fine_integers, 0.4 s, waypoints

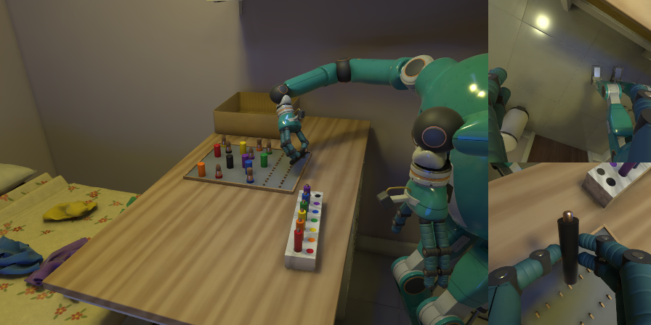R 455 -247 870, -17 67 -72, 84 48 25, 15, tips 0 -16 145, 12 16 146, -12 16 146. L 375 378 955, 0 0 -100, 0 -100 0, 126, tips 0 75 145, 12 -74 147, -12 -74 147. Camera 707 899 1411, -5 -90 -44, -100 8 -4
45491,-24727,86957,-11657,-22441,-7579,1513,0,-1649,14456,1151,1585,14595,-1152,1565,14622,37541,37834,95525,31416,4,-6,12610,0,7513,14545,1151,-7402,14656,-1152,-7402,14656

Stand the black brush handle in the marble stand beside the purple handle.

46195,-15285,88236,-12630,-17677,-9750,3,0,-872,14159,1151,996,14397,-1152,956,14424,37537,37831,95524,31413,8,-6,12610,0,7514,14545,1151,-7402,14656,-1151,-7403,14656
